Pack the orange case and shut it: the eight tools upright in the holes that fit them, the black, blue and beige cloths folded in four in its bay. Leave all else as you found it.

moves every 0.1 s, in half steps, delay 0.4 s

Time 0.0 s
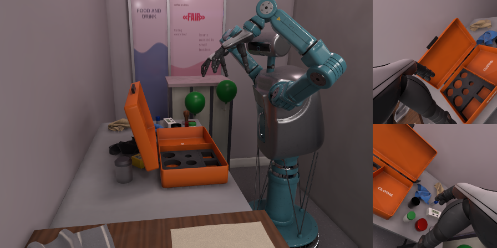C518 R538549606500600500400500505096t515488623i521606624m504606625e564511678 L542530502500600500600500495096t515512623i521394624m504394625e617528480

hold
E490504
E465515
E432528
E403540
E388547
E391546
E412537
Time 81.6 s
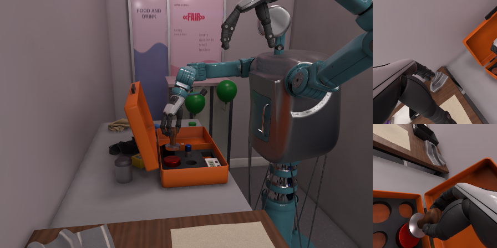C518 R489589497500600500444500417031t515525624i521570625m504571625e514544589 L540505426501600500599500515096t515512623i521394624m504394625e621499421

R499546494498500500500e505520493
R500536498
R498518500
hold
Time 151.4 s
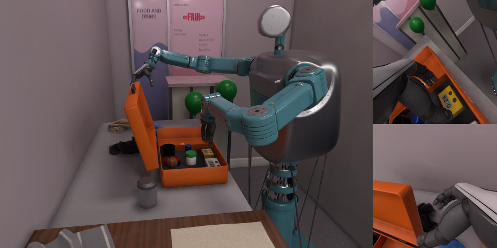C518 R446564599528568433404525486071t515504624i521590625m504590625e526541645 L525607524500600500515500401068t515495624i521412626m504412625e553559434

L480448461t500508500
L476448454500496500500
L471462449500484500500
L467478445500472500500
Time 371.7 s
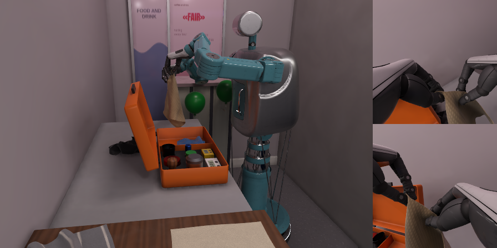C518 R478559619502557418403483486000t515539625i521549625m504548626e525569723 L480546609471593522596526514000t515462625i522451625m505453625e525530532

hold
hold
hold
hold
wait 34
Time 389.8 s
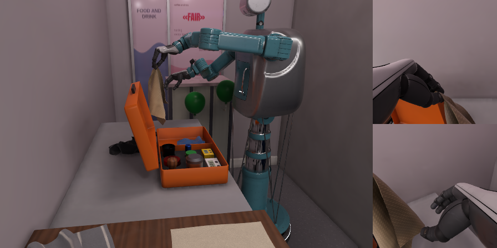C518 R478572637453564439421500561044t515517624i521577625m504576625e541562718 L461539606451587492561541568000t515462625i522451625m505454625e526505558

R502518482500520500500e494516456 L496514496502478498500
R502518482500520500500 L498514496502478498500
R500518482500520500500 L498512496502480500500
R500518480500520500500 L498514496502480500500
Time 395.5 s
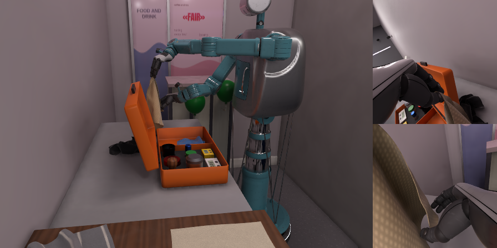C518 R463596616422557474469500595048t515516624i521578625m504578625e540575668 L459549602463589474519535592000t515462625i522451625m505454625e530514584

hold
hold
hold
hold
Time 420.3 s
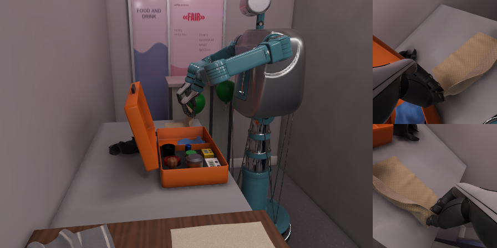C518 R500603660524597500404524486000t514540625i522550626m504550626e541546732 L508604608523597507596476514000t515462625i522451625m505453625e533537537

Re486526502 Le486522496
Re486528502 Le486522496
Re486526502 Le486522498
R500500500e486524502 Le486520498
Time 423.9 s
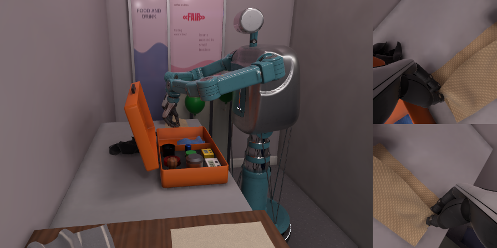C518 R481618658552585504416553488000t514541625i522550626m504550626e522566717 L487618605551585510585448512000t515462625i522451625m505453625e525555542

R484520498 L482522496500500498500
R486518498500500498500 L484518498
R488514498 L488514500
R492510498 L490510498500500500500
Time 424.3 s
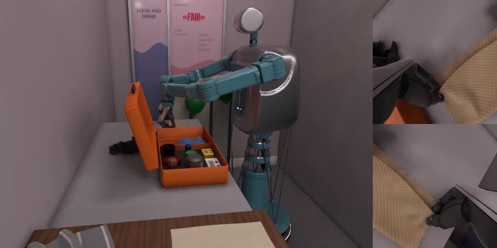C518 R477623657556583505418556488000t514541625i522550626m504550626e519568712 L482623604555583511582444512000t515462625i522451625m505453625e525557548

L494506498
hold
R500500500
hold
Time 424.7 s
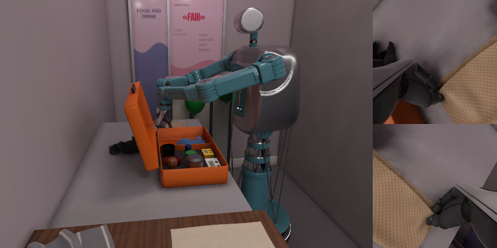C518 R474627657557582505419558488000t514541625i522550626m504550626e518569708 L478627603556582511581443512000t515462625i522451625m505453625e525559552

hold
hold
hold
hold
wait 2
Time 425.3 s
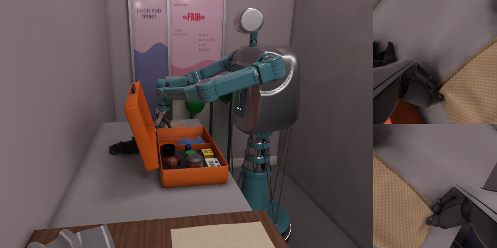C518 R473627657557582505419557488000t514541625i522550626m504550626e518569708 L478627603556582511581443512000t515462625i522451625m505453625e525559553

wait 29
R498500500
Rt502508497i499496498m500500498 L498498500t501491497i499503499m499498499
R496498498t501496499i500508501m500509500 L496496500t501502499i499490501m499488500
R496496498t501487499i499514499m500515500 L496496500t500510499i500484501m500486500
R494496500t501485500m500514500 L494498498t501512500i499483500m500483501
R494496500i500511499 L494496498m500489500
R492496500t500495500i500505500 L492496500i500495499m500494500
R492496498t500499500 L490496498t500501500i500499500
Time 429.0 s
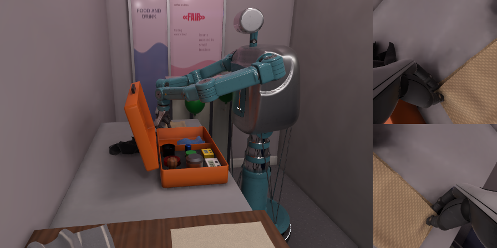C518 R473627656557582505419557488000t514540624i522554626m504555625e518569708 L477627603556582511581443512000t515462624i521447626m504447625e525559553

R490494498500500504500 L490494498500500504500
R488494498500500510500 L488492498498500508500
R486492498498500512500 L488492498498500512500
R486490500498500512500 L486490498498500512500e498488488
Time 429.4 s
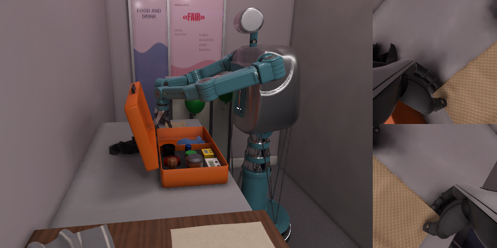C518 R471626656557582505419557488024t515527624i521566625m504567625e517568707 L476626603556582511581443512025t515473625i521433625m504433625e524559554

R488484500498500512500 L488484498498500512500e496484486
R490478498498500512500 L490478500498500512500
R494472498498500512500 L494472500500500512500
R498470500498500510500 L498472498500500510500
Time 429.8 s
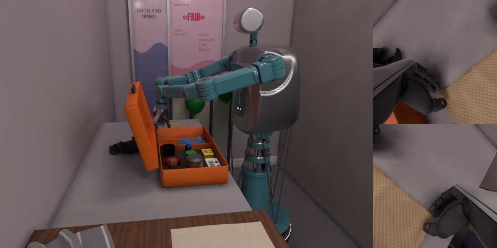C518 R468625656552586504415552488025t515527625i521567625m504567625e517568707 L473625603551586510585448512024t515473624i521433626m504433625e524558554

R502482500500500506500 L502482500498500506500
R502494500
L500500500500500500500
hold
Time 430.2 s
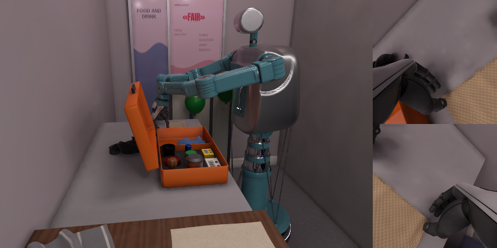C518 R466620656544590503411544487025t515527625i521567625m504567625e517567710 L471620602543590510589456513024t515473624i521433626m504433625e523554550

Rt500498500i500503500m500503500 L502500500t500502500i500498500m500498500
R500498498498492502500t500492500i500508500m500508500 L506498504500508502500t500508500i500492500m500492500
R502498494498484506500t500487500i500513500m500513500 L510496508500516506500t500513500i500487500m500487500
R504496492498478508500t500483500i500516500m500516500 L516494512500524508500t500517500i500484500m500484500
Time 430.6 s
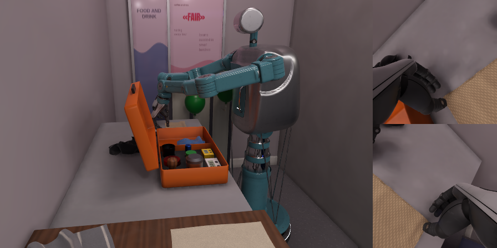C518 R466618656542591503410542487025t515527625i521567625m504567625e518566711 L471618602541591509590458513024t515473624i521433626m504433625e523553548

R504494490496472508500t500488500 L520494514502528510500m500488500
R504494490494468508500e504492512 L522494516502530510500
R506494490496466510500 L522496518502532510500
R506494490496468510500 L522494516502534510500
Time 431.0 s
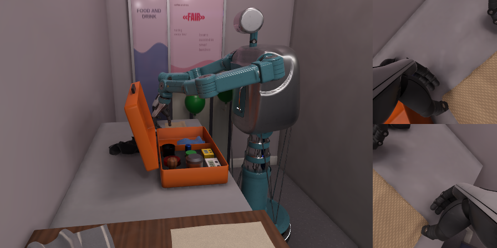C518 R467618655540592505410540480043t515518625i521576625m504576625e518566712 L472618603539592506592460506043t515482625i521424626m504424625e524553547

R506496490494468510500 L524494516502534510500
R504494490494468510500 L522494516502532510500e502492484
R504494490496468510500 L524494516502532510500
R506494490496468510500 L524494516502532512500
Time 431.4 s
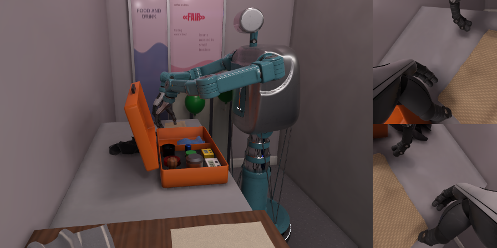C518 R467617653531594511415533458061t515509625i521585625m504585625e519565714 L477617606533595499593468484062t515491625i521415626m504415625e524553543

R506496490494466510500 L524496514502532512500
R506496490494466510500 L524496516502532510500
R506496488494468508500 L522496518502532508500
R510500484494468506500 L520500522504534508500
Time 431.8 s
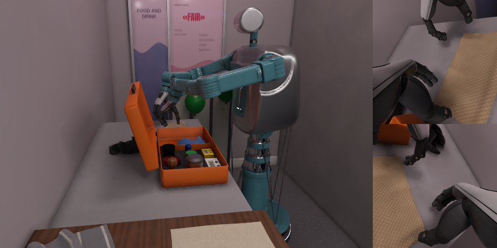C518 R468616651521597514426525438061t515509625i521585625m504585625e520565716 L481615610524597493589476461062t515492625i521415626m504415625e525552539

R512502482492466504500 L520504524506534506500
R512504478492466502500 L518504526506534504500
R512506476492468502500 L518504528508534504500
R514506476492468502500 L518506528508534504500
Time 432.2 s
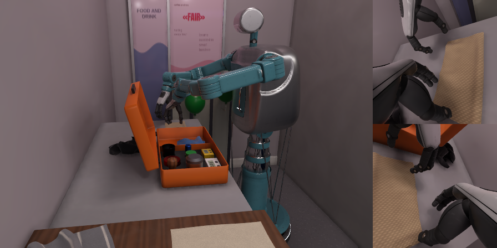C518 R469615648511599514442517420061t515509625i521585625m504585625e522565717 L486615613514599490578483440062t515492625i521415626m504415625e526552537

R514506476490466502500 L518506526508532504500e498502504
R514506476490466502500 L518506528508532504500
R514506476492466502500 L518506528508534506500
R514506476492466502500 L518506526508534506500
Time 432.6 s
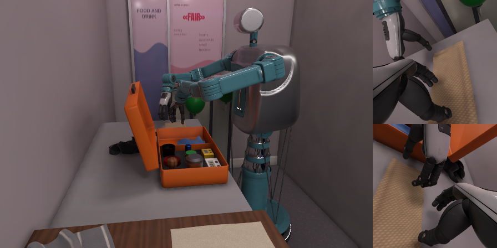C518 R471616643505599510463511408061t515509625i521585625m504585625e521566716 L490616619508599492561489422062t515492625i521415626m504415625e526554536

R514508476492468502500 L516508526506532504500
R512516478494472502500 L514516526506528502500
R512526480496476502500 L510526524504524502500
R510532482498482500500e496508480 L506532520502518502500
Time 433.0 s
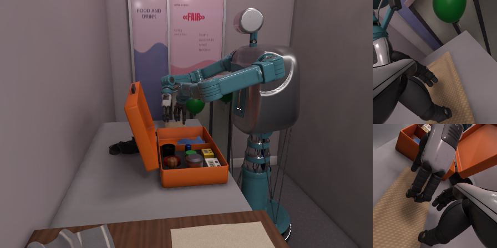C518 R474617638502600504488505401061t515509625i521585625m504585625e521568714 L493617625502600496540496408062t515492625i521415626m504415625e526555538

R508534484500486500500 L504534518500514500500
R504530486500490500500 L502530514500510500500
R504526490500494500500 L502524512500506500500
R502514494 L500514506
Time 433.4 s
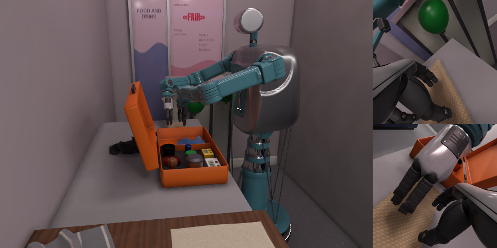C518 R477621633500600500508500400061t515509625i521585625m504585625e520571710 L496621630500600500521500402062t515492625i521415626m504415625e526559541

hold
hold
hold
L500500500
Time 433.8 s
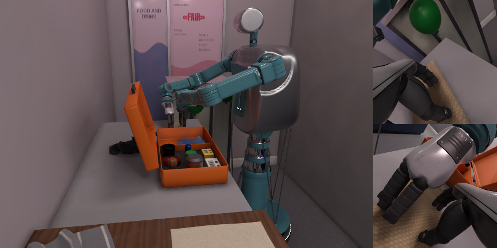C518 R478627631500600500514500401061t515509625i521585625m504585625e519573706 L496627633500600500515500401062t515492625i521415626m504415625e527562546

R500502500 L500502500
R500506500 L500504500
R500508500 L500506500
R500506500 L500506500
R500506500 L500506500
R500506500 L500504500
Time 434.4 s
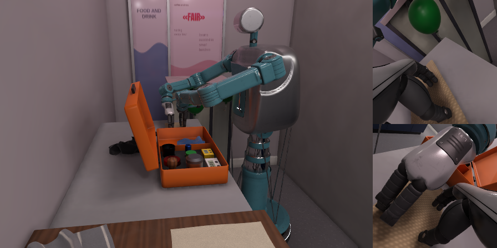C518 R478628630500600500514500401061t515509625i521585625m504585625e519573705 L496628633500600500515500401062t515492625i521415626m504415625e527563546

hold
hold
Rt500505500i500494500m500495500 L500502500t500494500i500504500m500505500
R500504500 L500504500
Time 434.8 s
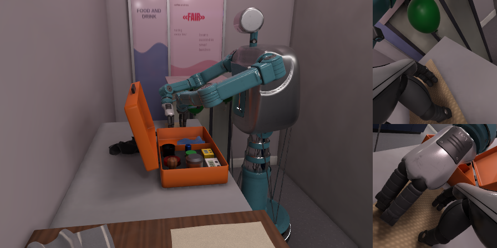C518 R478629630500600500514500401061t515509625i521585625m504585625e519574705 L496629633500600500515500401062t515492625i521415626m504415625e527564546

Rt500506500 L500506500t500494500i500504500m500505500
R500506502i500495500m500495500 L500506500t500495500i500505500m500505500
Ri500495500m500495500 L500508498i500505500m500505500
Rt500504499i500495500 Lt500496500i500505500m500505500
Ri500495500m500496500 Lt500496500i500505500m500505500
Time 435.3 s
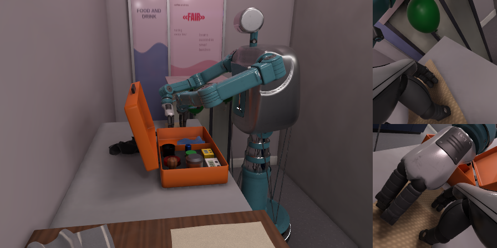C518 R478629630500600500514500401054t515512625i521580625m504582625e520574705 L496629633500600500515500401054t515487625i521418626m504418625e527564547

R500506500t500505500i500495500m500496500 Lt500496500i500506500m500505500
Rt500504500i500495500m500496500 L500506498t500496500m500505500
Rt500504500i500495500m500496500 Lt500496500i500506500m500505500
R500508502t500504500i500495500m500496501 Lt500495500i500506500m500505500
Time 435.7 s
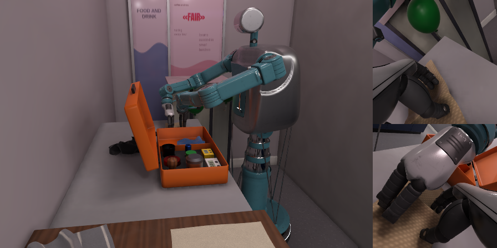C518 R478629630500600500514500401046t515515624i521575625m504577625e520574705 L496629634500600500515500401046t515484625i521422626m504424625e527564547

Rt500504500i500495500m500496501 Lt500495500i500506500m500505500
Rt500504500i500495500m500496500 Lt500495500i500506500m500505500
R500506502t500504500i500495500m500495500 Lt500495500i500506500m500505500
Rt500504500i500495500m500496500 Lt500494500i500506500m500505500
